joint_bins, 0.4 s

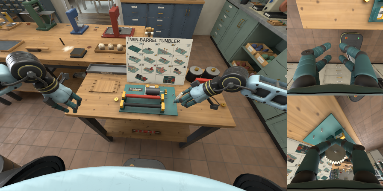R joints 90 72 -97 126 -86 56 90, 422 -163 149, 18 45 -88, -79 60 15, 0, tips 19 -5 131, 19 8 130, -19 36 131, -19 -34 131. L joints 73 95 -70 135 -87 91 -50, 329 340 176, 0 0 -100, 1 -100 0, 18, tips 18 17 131, 19 -17 131, -19 -17 131, -19 18 131. Torso joints 772. Base. Camera 125 6 582, 58 4 -81, 8 -100 0

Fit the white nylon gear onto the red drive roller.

129 114 125 143 62 130 98 1 128 128 128 128 128 128 128 128 128 128 128 128 128 128 128 128 128 128 128 41 128 128 128 128 128 128 128 128 128 128 128 128 128 128 128 128
